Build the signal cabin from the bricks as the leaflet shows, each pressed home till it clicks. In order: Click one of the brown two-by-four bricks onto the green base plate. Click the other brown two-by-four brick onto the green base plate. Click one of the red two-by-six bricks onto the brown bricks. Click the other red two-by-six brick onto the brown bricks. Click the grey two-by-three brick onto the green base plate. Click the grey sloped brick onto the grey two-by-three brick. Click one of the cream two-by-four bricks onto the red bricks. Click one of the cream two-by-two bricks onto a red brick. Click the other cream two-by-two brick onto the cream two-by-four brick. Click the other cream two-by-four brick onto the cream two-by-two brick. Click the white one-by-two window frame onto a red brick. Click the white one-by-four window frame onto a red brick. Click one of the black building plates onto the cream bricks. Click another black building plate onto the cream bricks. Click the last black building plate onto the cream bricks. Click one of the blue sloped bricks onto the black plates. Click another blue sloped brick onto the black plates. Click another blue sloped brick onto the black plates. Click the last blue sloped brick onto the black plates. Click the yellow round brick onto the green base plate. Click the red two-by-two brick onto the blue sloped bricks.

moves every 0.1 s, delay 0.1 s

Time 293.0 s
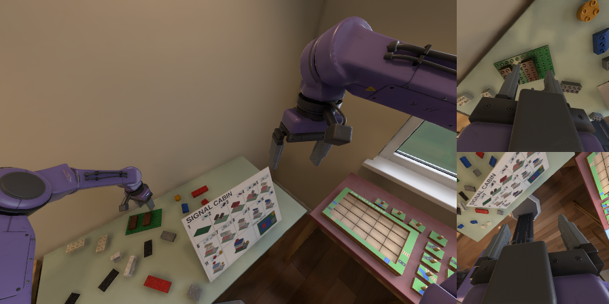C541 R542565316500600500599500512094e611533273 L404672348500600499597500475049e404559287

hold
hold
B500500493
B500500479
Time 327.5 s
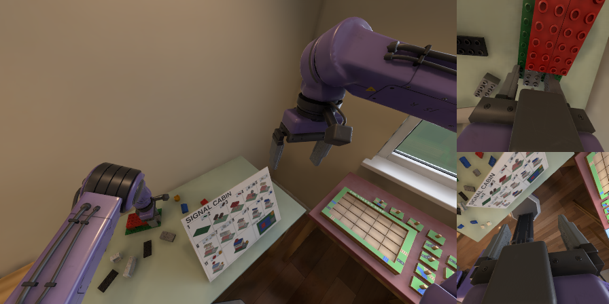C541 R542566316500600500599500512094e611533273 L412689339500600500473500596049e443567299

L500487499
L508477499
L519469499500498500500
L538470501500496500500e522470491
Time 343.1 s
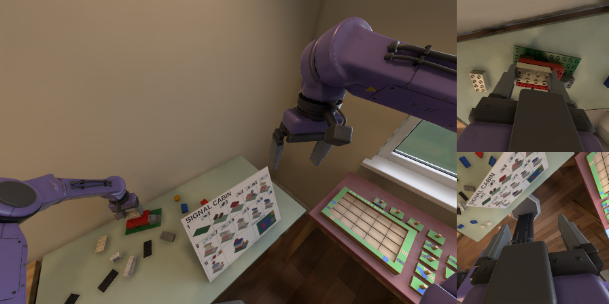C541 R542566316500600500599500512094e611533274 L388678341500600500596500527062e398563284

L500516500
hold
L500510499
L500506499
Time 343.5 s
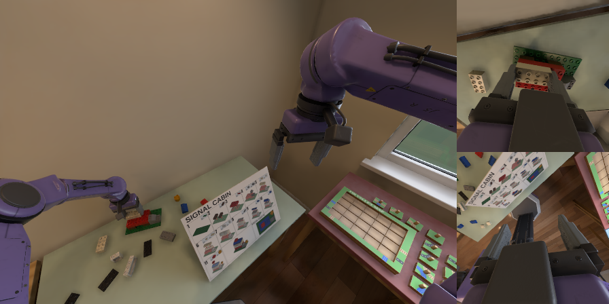C541 R542566316499600500599501512094e611533275 L387679342500600500596500527062e398564286

L500504499
L500502500
hold
L500502500
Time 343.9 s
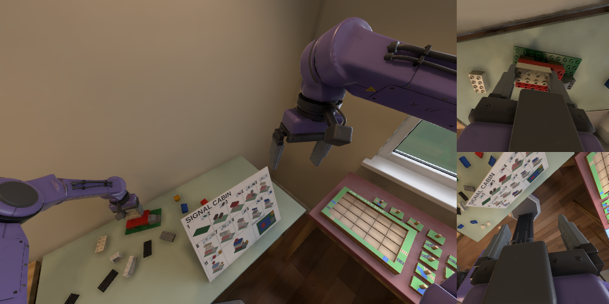C541 R542566316500600500599500512094e611533274 L388679341500600500596500527062e398563284

hold
hold
L500500500500500500500
hold
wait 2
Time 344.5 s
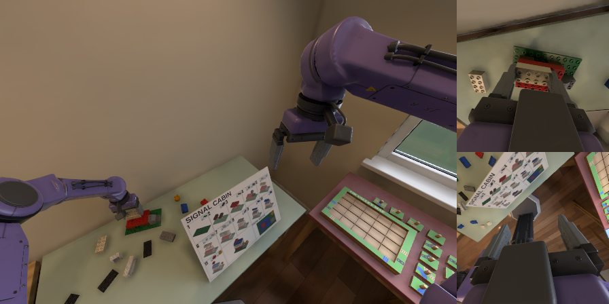C541 R542565316500600500599500512094e611533273 L388679341500600500596500527062e399563284

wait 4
L500500500500500500511
hold
hold
hold
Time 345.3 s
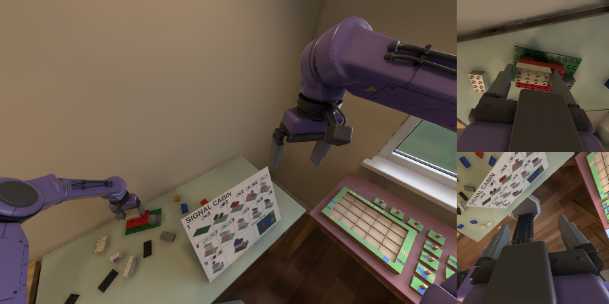C541 R542565316500600500599500512094e611533273 L388679341500600500596500527073e399563284

L500498500
L500491500
L502482498
L510471493500501500500
L520463486500502500500
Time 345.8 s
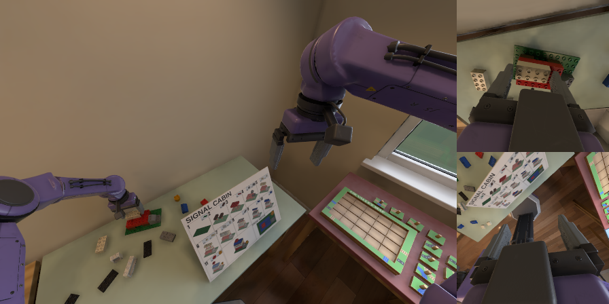C541 R542565316500600500599500512094e611533273 L388676341500600500596500527073e399561284

L533459479500504500500
L542459473499506500500
L546467470499506499500
L544477470499505500500
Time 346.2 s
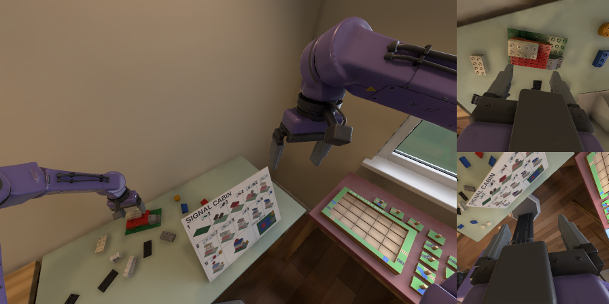C541 R542565316500600500599500512094e611533274 L398664335500600501597500523073e401548280

L536488472
L527495477
L516499485
L508500492
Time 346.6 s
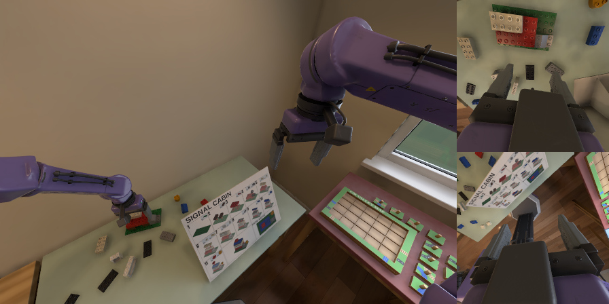C541 R542565316500600500599500512094e611533274 L408660327499600501598501520073e407537277

hold
hold
hold
B502500499
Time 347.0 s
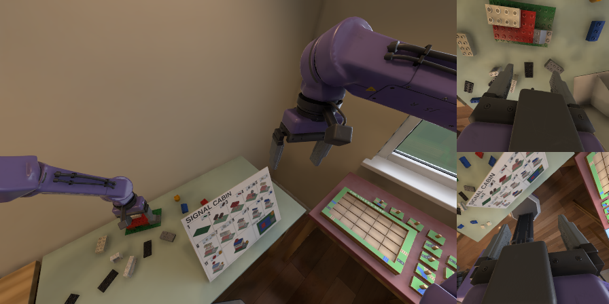C541 R542565316500600500599500512094e611533273 L410660325500600500598500520073e408536277

B511500494
B526500485
B541499477
B548499474
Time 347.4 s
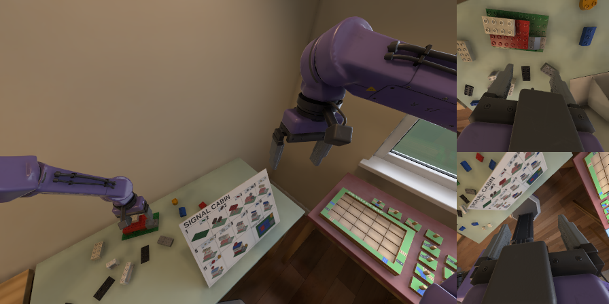C541 R542565316500600501599500512094e611533275 L410659326500600501598500520073e408536277

R501503508 L501503506 B545499476
B534499482
B517500491
B503500502
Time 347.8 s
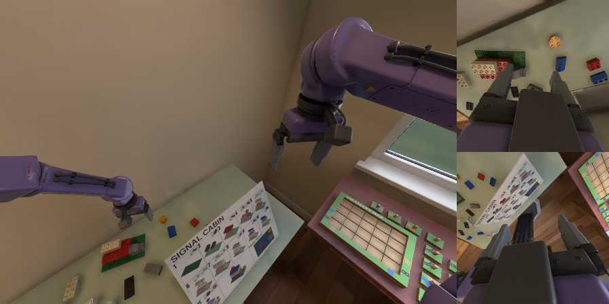C542 R542566315500600499599500512094e611533269 L411660324500600499598501520073e408536272

B498500511
L499497494 B498500518
B500500525
R498503509 L498504505 B500500531
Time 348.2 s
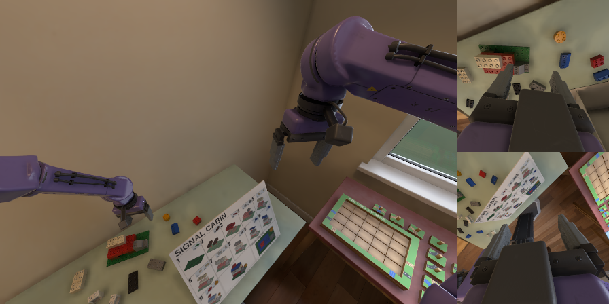C541 R542565316500600500599500512094e612533275 L410659326499600501598500520073e408536280

B501500538
B500500544
B500500550
L499498496 B500500556
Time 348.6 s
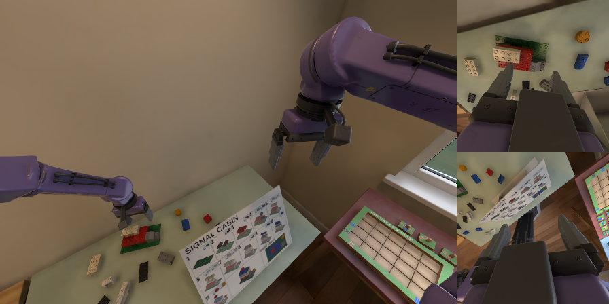C541 R542566316500600499599500512094e612533271 L410660325499600500598501520073e409536278

R499500500 B500500562
B500500567
B500500571
B500500576
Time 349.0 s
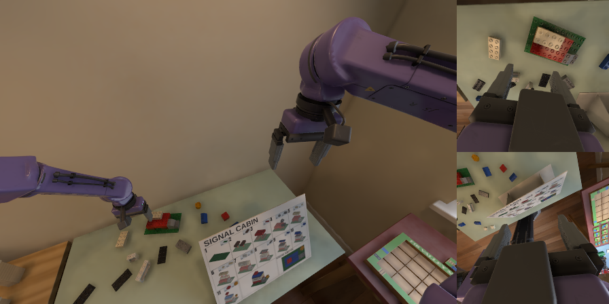C541 R542566316500600499599500512094e612533270 L410660325500600500598501520073e409536279

B500500579
B500500582
L499500500 B500500584
R500500501 B500500586
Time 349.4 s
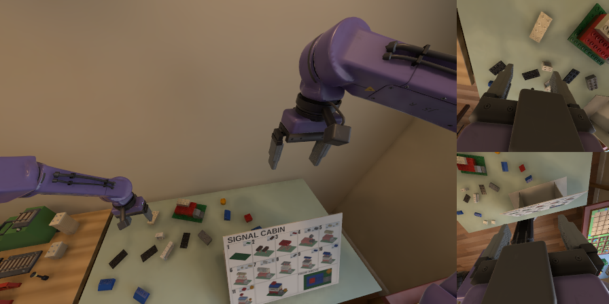C541 R542565316500600500599500512094e611533274 L410660325500600500598500520073e408536277

B500500587
B500500588
B500500588
B500500587
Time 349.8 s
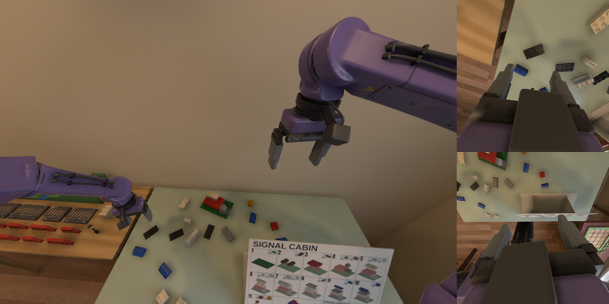C541 R542566316500600500599500512094e613533270 L410660325500600500598500520073e410536280

B500500585
B500500583
B500500581
B500500578
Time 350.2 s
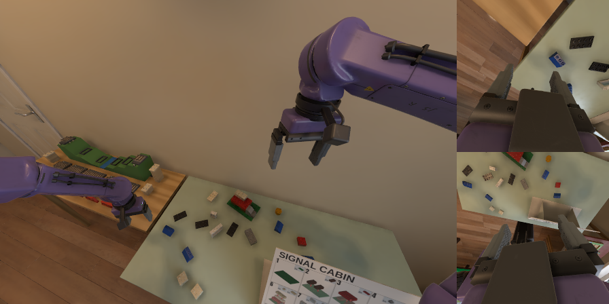C541 R542566316500600500599500512094e613533270 L410660325500600500598500520073e409536279

B500500574
B500500569
R501500499 B500500564
B500500559
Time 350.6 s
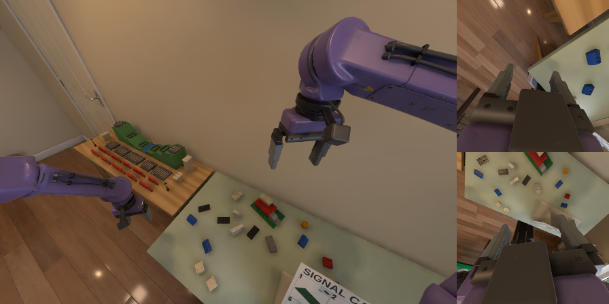C541 R542565316500600500599500512094e611533274 L410660325500600500598500520073e408536277

L501500500 B500500554
L501500500 B500500548
R501500500 B500500542
B500500535
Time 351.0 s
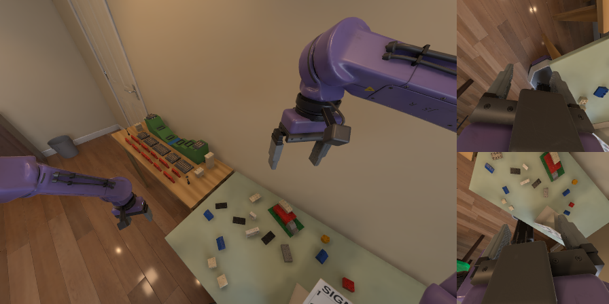C541 R542566316500600500599500512094e612533272 L410660325500600500598500520073e409536278

L501499500 B500500528
B500500521
B500500513
R502500499 L502500501 B500500506
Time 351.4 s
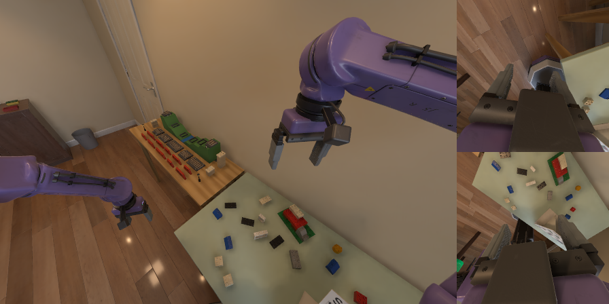C541 R542566316500600500599500512094e612533273 L410660325500600500598500520073e408536277

hold
hold
hold
hold
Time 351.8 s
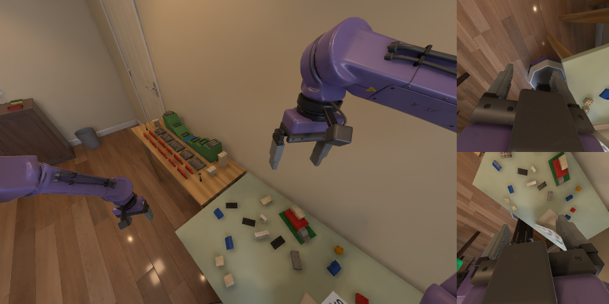C541 R542566316500600500599500512094e611533273 L410660325500600500598500520073e408536277

hold
R495509498500500500460
R491521496500500500460
R484537493500499500460
R478550491500499500488e499512516
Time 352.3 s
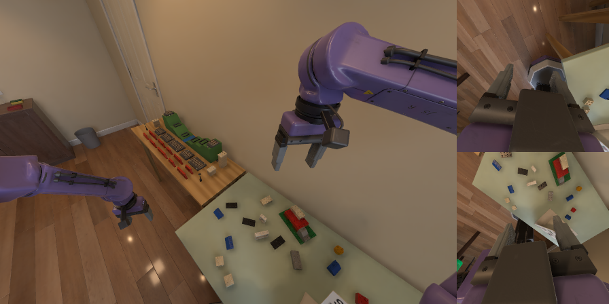C541 R541568315500600500599500512061e612533274 L410660325500600500598500520073e408536277

R472563489e496514522
R468571488e492515526
R466577486500499500500e487515530
R466579486e482515532
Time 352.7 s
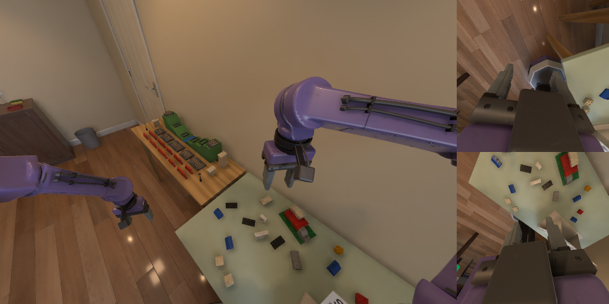C541 R534585312501600500599500512049e610537280 L410660325500600500598500520073e408536277

R466580485501498501500e478516535
R467580485e473518536
R467580485500498501500e467520538
R467581485500498501500e462523539
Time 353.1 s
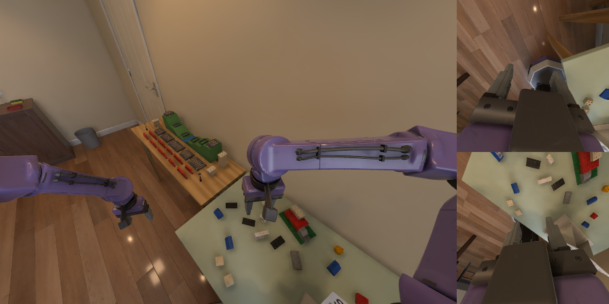C541 R523610308501600500599499513049e604541290 L410660325500600500598500520073e408536277

R466581486500498501500e456528540
R466581485e452531538
R466580485500498501500e449536535
R466580485e446541531
